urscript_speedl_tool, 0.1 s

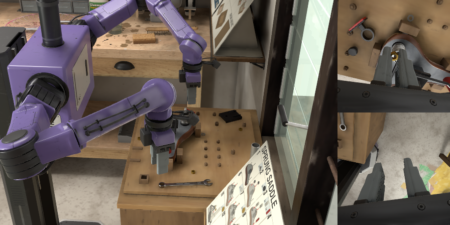R -19 756 954, 0 100 0, 36 0 -93, 34. L 88 845 1444, 0 100 0, 9 0 -100, 12. Base. Camera 1793, 0 53 85, 100 -1 0

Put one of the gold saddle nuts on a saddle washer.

speedl(in_tool([0.000, 0.000, 0.000, 0.00, 0.00, 0.00]), a=5) # right
rq_move(164) # right
speedl(in_tool([-0.016, 0.013, -0.011, -0.02, 0.07, 0.07]), a=5) # left
rq_move(232) # left
set_base([0.000, 0.000, 0.00])
